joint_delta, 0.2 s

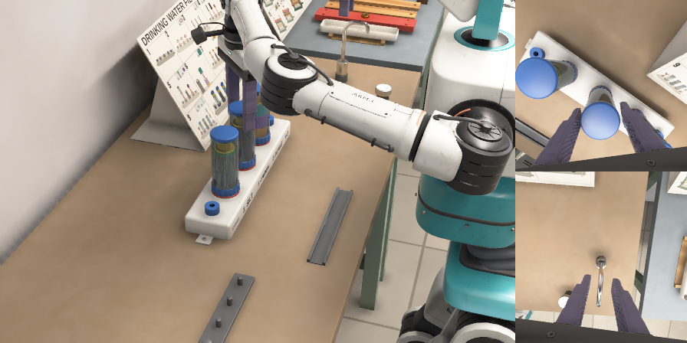R joints 132 72 -122 70 -82 102 -2, 430 -577 1067, 0 0 -100, -5 -100 0, 36. L joints 99 -4 -89 54 -83 96 103, 526 -46 1017, 0 0 -100, 70 -71 0, 65. Torso joints 371. Base. Camera 51 1238 1807, 27 -78 -56, -95 -32 0

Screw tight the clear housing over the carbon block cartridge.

R500500500500500500500500 L501500498499503498602480 B500500500
